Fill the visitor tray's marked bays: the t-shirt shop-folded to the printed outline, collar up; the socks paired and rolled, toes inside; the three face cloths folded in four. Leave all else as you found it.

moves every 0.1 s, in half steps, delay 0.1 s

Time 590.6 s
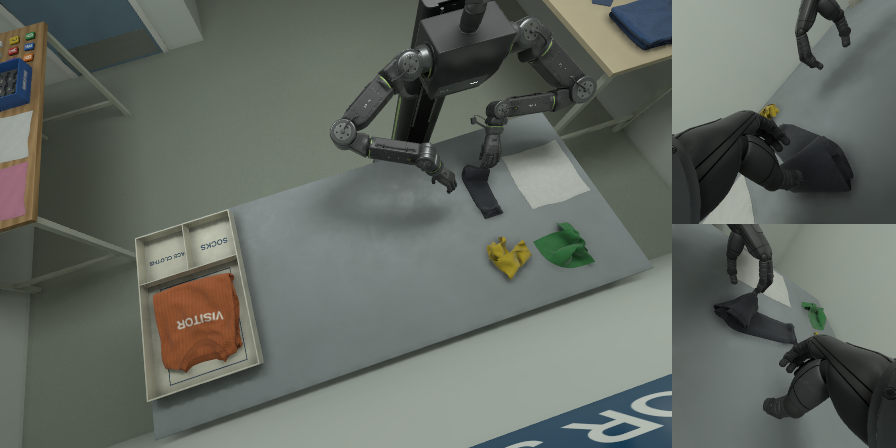C570 R588772389500600500596500471046t513511604i518569606m503568605r490569602l477571592e494724416 L633778415497597476510525596036t512485605i518436606m503437605r490436602l476434592e711737465

hold
R500500502
Re502496500 L500500502e500496502
Re502492502 Le498490504
R500500502e502486502 Le497484506
Re504480502 Le497478508
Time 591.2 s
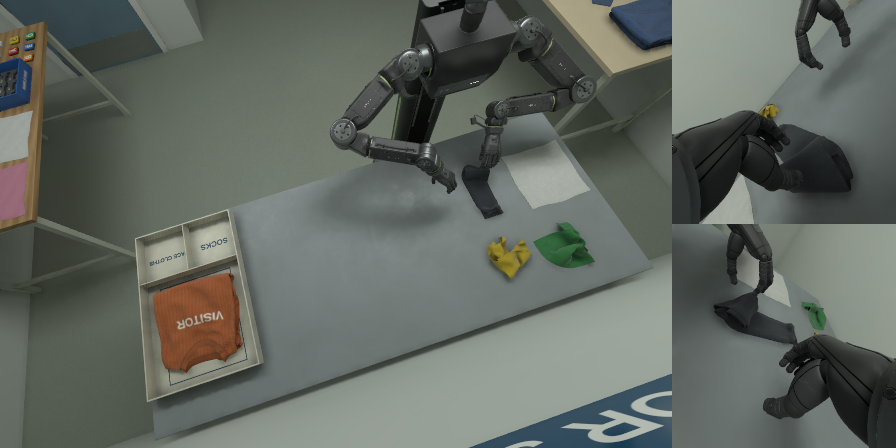C570 R588772389500600500596500471046t513511604i518569606m503568605r490569602l477571592e494724416 L633778415497597476510524596036t512485605i518436606m503437605r490436602l476434592e711737465

Re504476504 Le495474509
Re506474503 Le495470509
Re506472503 Le493468509
Re506470503 Le493468509
Re506470503 Le493466509
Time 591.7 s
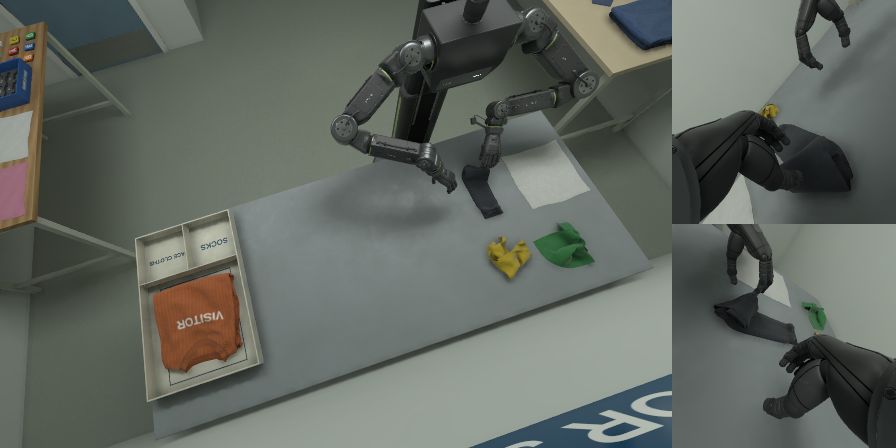C570 R588773389500600500596500471046t513511604i518569606m503568605r490569602l477571592e495718417 L633778415497597476510524596036t512485605i518436606m503437605r490436602l476434592e710731467

Re508472503 Le493468507
Re508474503 Le493470507
R500498502e506478503 Le492474505
Re506482503 L500498502e494480503
Le496484502
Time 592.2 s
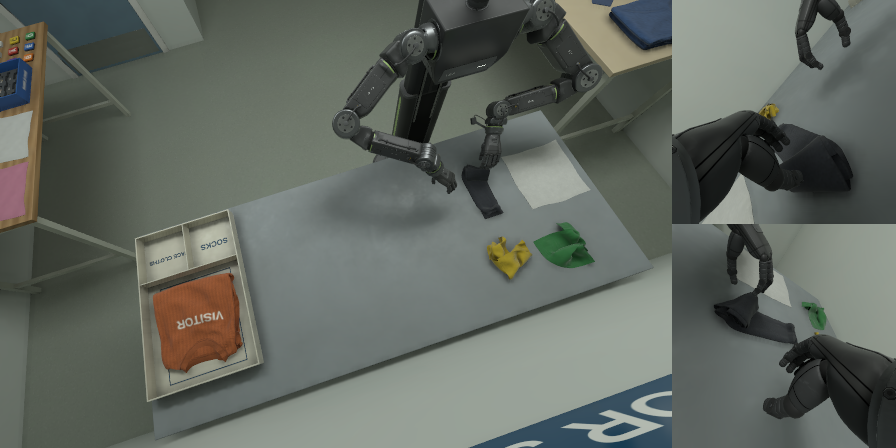C570 R588773389500600500596500471046t513511604i518569606m503568605r490569602l477571592e497712417 L633778415497597476510524596036t512485605i518436606m503437605r490436602l476434592e708724469

hold
L500498502
hold
hold
L500502502498500500500t500503500i500498500m500497500r500497500l500498500
L502508504494500501500t500505500i500495500m500495500r500495500l500496500
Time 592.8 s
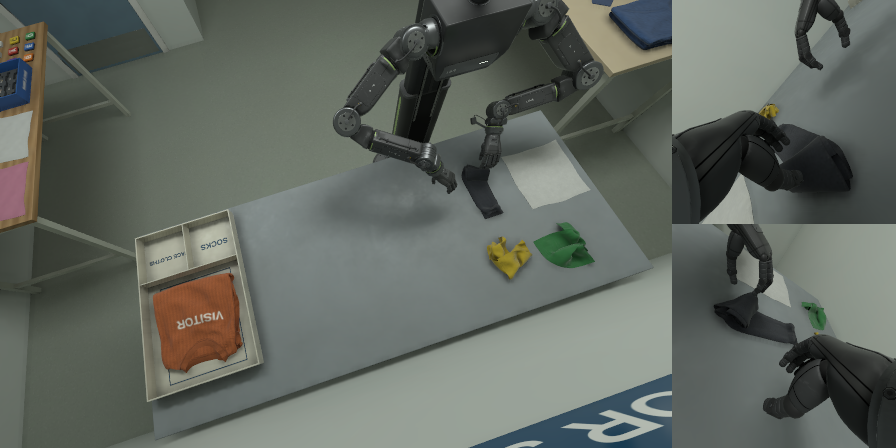C570 R588773389500600500596500471046t513511604i518569606m503568605r490569602l477571592e497711418 L633778415497597476510524596036t512485605i518436606m503437605r490436602l476434592e708722469

L502516504490502501500
L502520504488502501500
L502528504486502501500
L502532504486502501500
L502536504488502501500
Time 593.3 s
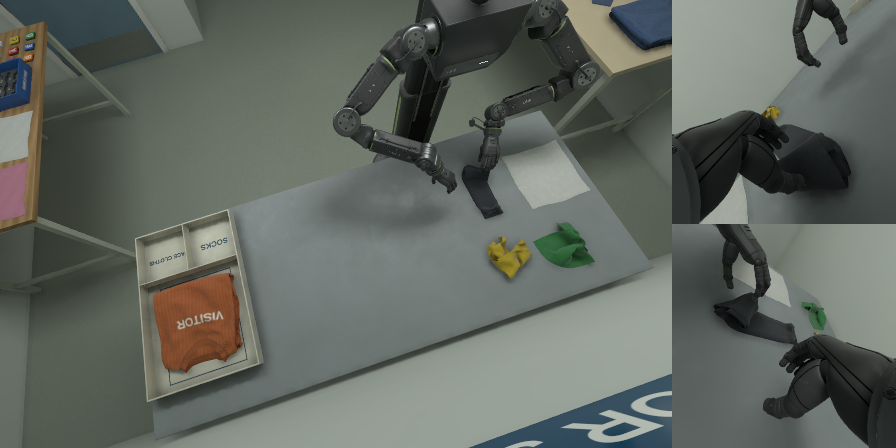C570 R588772389500600500596500471046t513511604i518569606m503568605r490569602l477571592e497711418 L633782415496595468511532594045t512490605i518431606m503432605r490431602l476430592e707724472

L500534502492502501500
L500530502494500501500
L500522502496500500500
L500514502
hold
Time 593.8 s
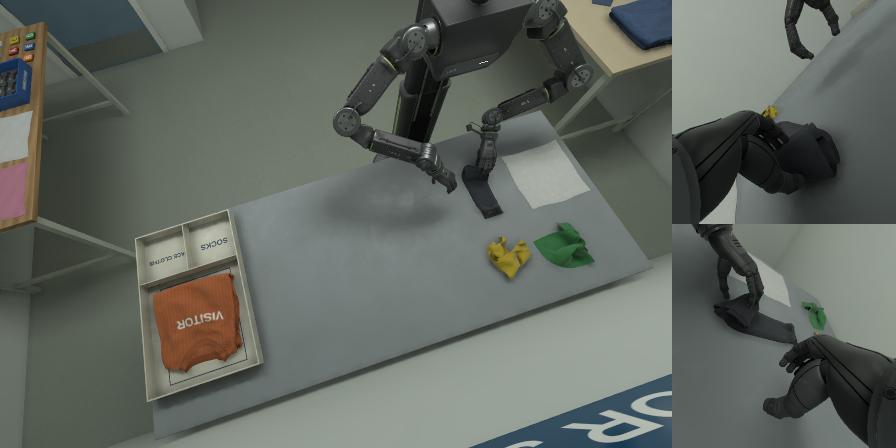C570 R588772389500600500596500471046t513511604i518569606m503568605r490569602l477571592e497711418 L633789415495593463511537592046t512490605i518431606m503432605r490431602l476430592e705728474

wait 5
L500500500
hold
hold
hold
hold
L498498500t500496500i500503500m500503500r500503500l501503500
L498498498t500490500i500508500m500508500r500508500l501508500e499498490
L500496496t500487500i500512500m500512500r500512500l500512500e499496490
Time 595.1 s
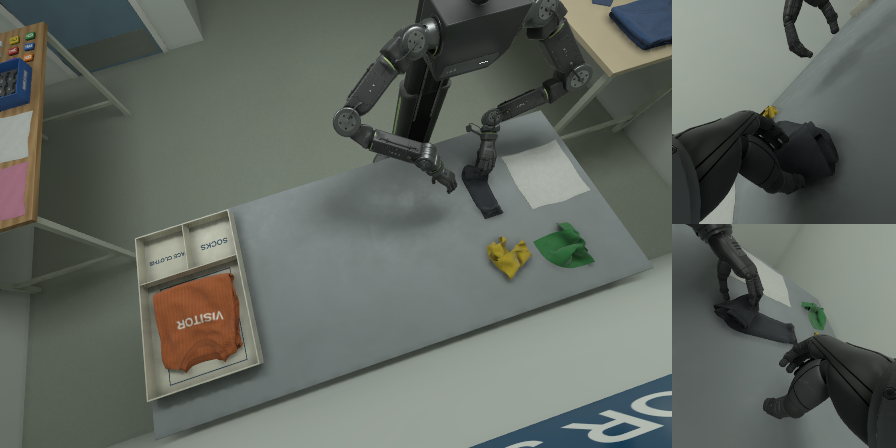C570 R588772389500600500596500471046t513511604i518569606m503568605r490569602l477571592e497711418 L633789415495593463511537592045t512489605i518432606m503432605r490432602l477430592e705728474

L500496496t500488500i500513500m500512500r500512500l500511500e499496490
L500498496t500488500i500513500m500512500r500511500l500511500
L500498496t501491497i499506498m500502499r500506500l500506500
L500498496t503474489i499514495m501507497r500507500l500507500
L500496496t506462478i499522490m501511495r500507500l500506500
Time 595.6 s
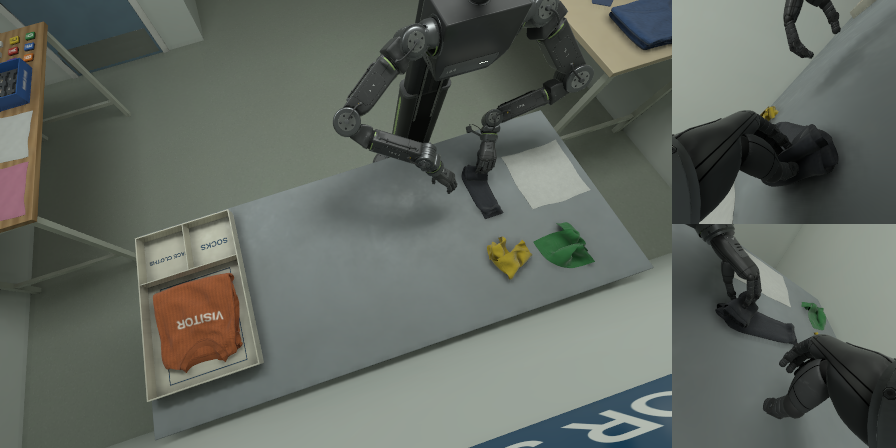C570 R588772389500600500596500471046t513511604i518569606m503568605r490569602l477571592e497711418 L633789414495593463511537592012t512473605i518448606m503448605r490447602l477446592e705728473

L500496496t506463477i499523490m501513495
L500496496
L500498496i501524489
L500498496t505469481i500523490m500511496l500501500
L500498496t504472484i499522491r500503500
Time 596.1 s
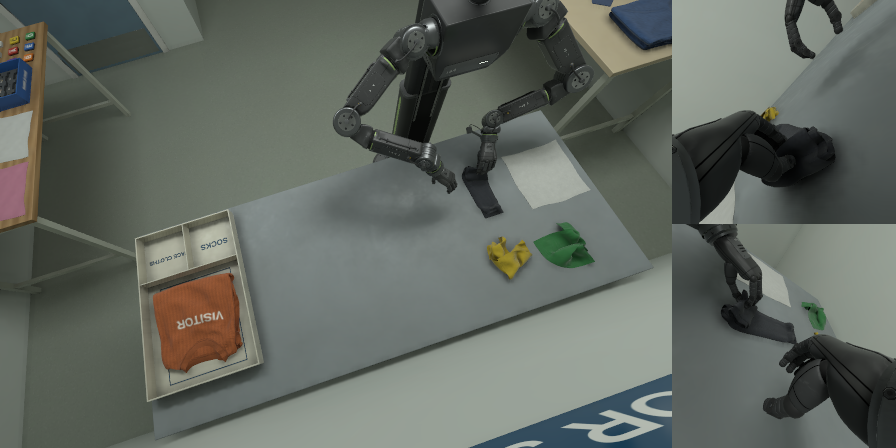C570 R588772389500600500596500471046t513511604i518569606m503568605r490569602l477571592e497711418 L633789412495593463512537592005t514465602i517448606m504449605r490452603l477452592e704728472

L498498496t503475486i500520492m500510496l500501500
Lt502478489i499518493m500509496l500502500
Lt500481492i495515495m500508497r500503499
Lt500485494i496513496m501506498r500503499
Lt500487495i497512496
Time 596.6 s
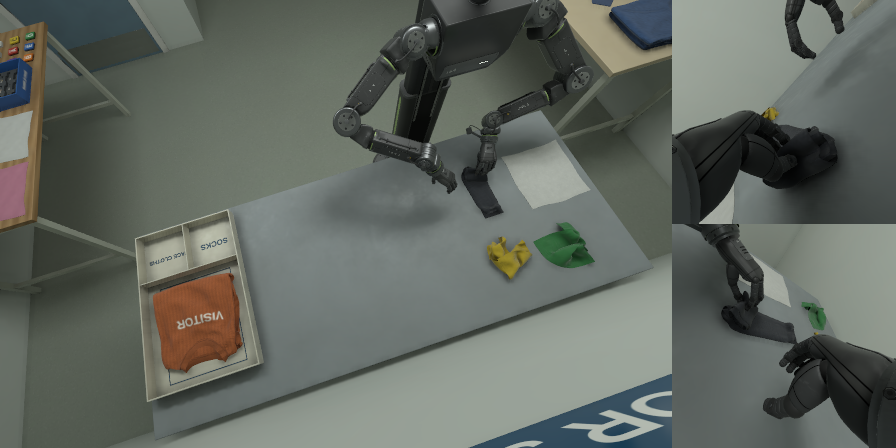C570 R588772389500600500596500471046t513511604i518569606m503568605r490569602l477571592e497711418 L632788411495593463511537592005t515467603i520448606m503450605r489454603l476454592e704728471

Lt500489496i499511496
Lt500492497i499509497m500504498
Lt499493498i500508498m500503499
Lt499493498
Lt500492498
hold
Lt499493498i499506498
Lt499495498r500502499l500501500
Lt499496499i499505498
Lt499496499m500502499
Lt499496499
Lt499495499
hold
Lt500494498
hold
Lt499495499i500503499
Li500504499
Lt500492498i500505499m500502500
Lt500493498
Lt500494498i499504499
Lr501502500
L500498500t499495499
L500496498504498500500t499496499i500504499
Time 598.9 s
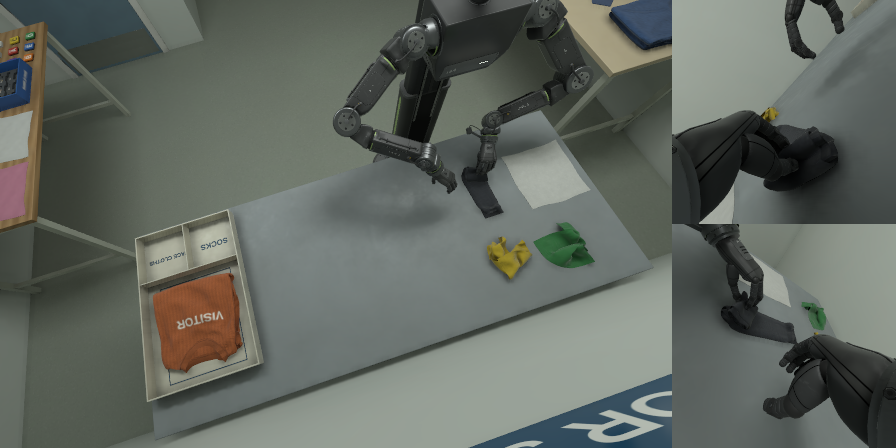C570 R588772389500600500596500471046t513511604i518569606m503568605r490569602l477571592e497711418 L632788411495593463511537592007t514471605i517450606m503451606r489456602l476456592e704728471

L500494496508498499500
L500490496514496499500
L499488494520496498500i500503499
L499486490524494498500
L499488486526494497500t499496499
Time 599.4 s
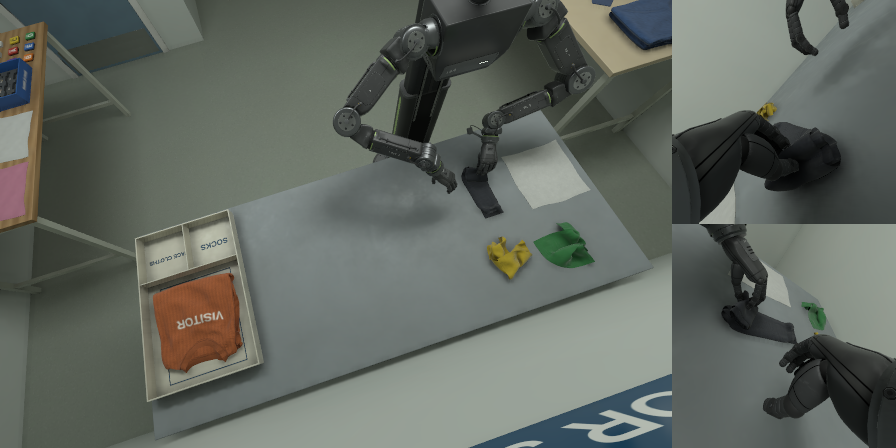C570 R588772389500600500596500471046t513511604i518569606m503568605r490569602l477571592e497711418 L632787410497596472509528595008t513471605i518451606m503451606r490457602l476456592e704727469

L497488486528492497500
L499488486528492497500
L499488486528492497500e492480457
L499490486528494499500
L501490486528494499500
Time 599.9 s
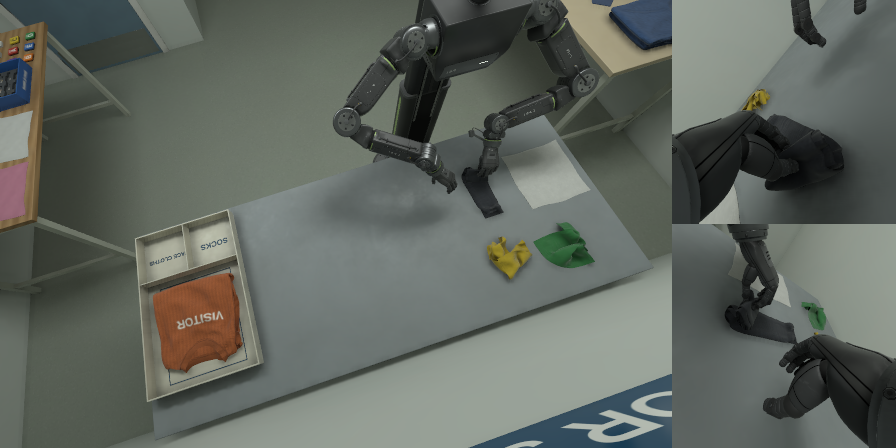C570 R588772389500600500596500471046t513511604i518569606m503568605r490569602l477571592e497711418 L632785407499600492504508600008t513472605i518451606m503451606r490458602l476456592e703724461

L501490486528494499500
L500492484528492499500
L500492484528492499500
L500494482528492499500
L500494482528494499500
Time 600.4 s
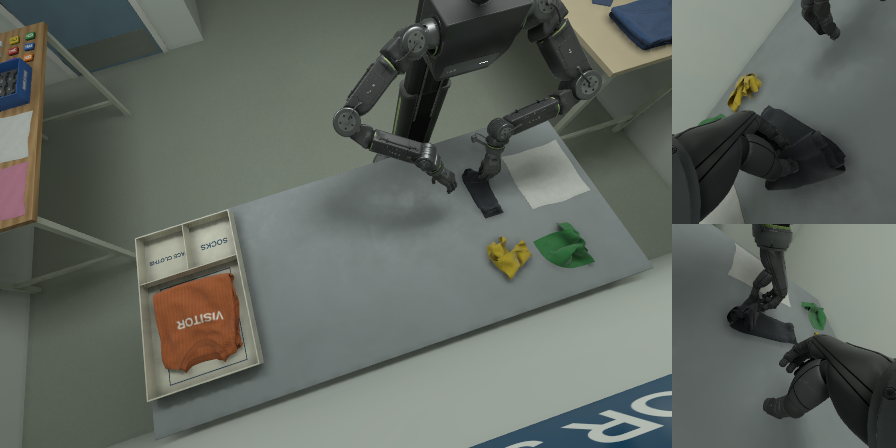C570 R588772389500600500596500471046t513511604i518569606m503568605r490569602l477571592e497711418 L632783404500599514499486599008t513472605i518451606m503451606r490458602l476456592e700720454

L500496482528492501500e483482466
L502498482528492501500e484474459
L502500482528492501500e482468456
L502500480526492501500e481464454
L502500478526490503500e480462456
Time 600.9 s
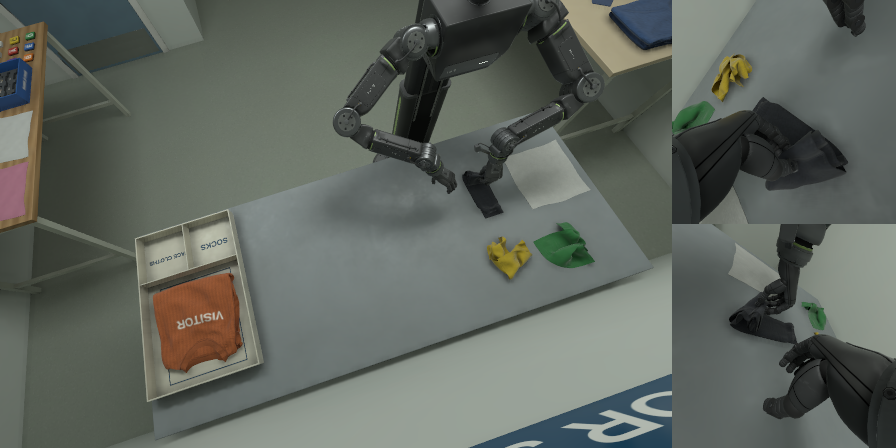C570 R588773389500600500596500471046t513511604i518569606m503568605r490569602l477571592e497711418 L632783401497594535493465593008t513472605i518451606m503452606r490458602l476456592e697716445

L502502478526490503500e476464458
L504502478526490503500e472468461
L504502478526490503500e471478467
L504504478524490504500e469484469
L504506478522492504500e469486471
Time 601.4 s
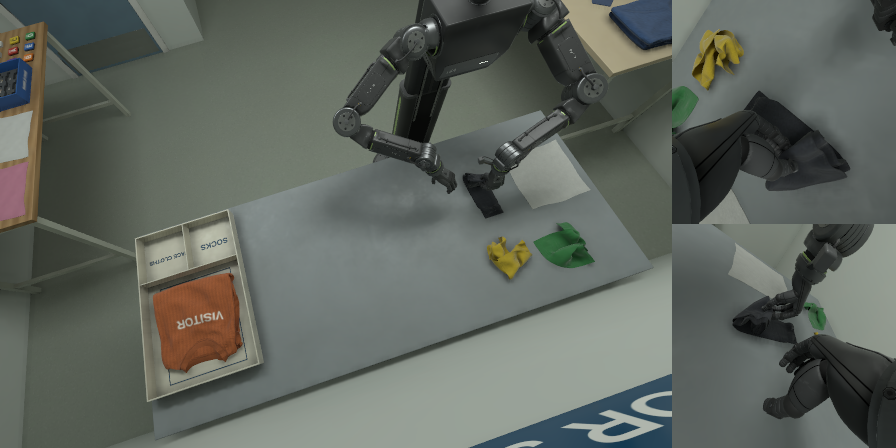C570 R588772389500600500596500471046t513511604i518569606m503568605r490569602l477571592e497710418 L633784396492584553488446583008t513472605i518451606m503452606r490458602l476456592e691708437

L504508480520492502500e467494475
L504510482518494502500e470502483
L505508485514494503500e475506488
L503506490510496503500
R500498504 L501504494
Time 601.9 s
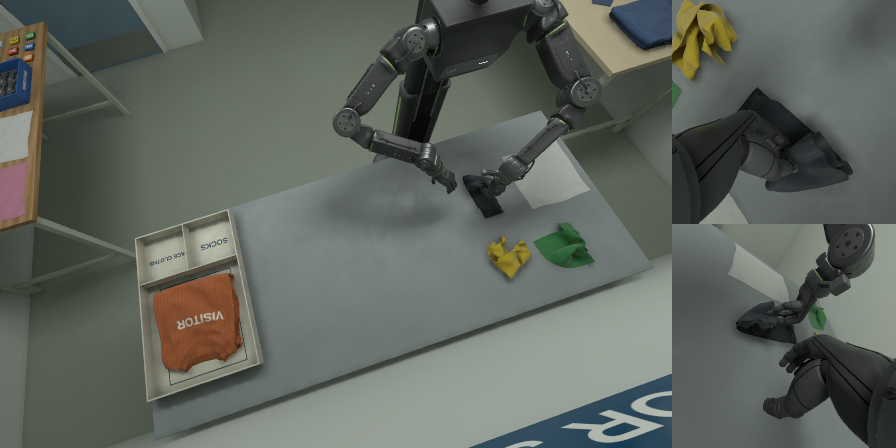C570 R588772389500600500596500471046t513511604i518569606m503568605r490569602l477571592e497711418 L633785392487575564485434574008t513472605i518451606m503452606r490458602l476456592e685707432

hold
hold
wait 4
L504500504
hold
hold
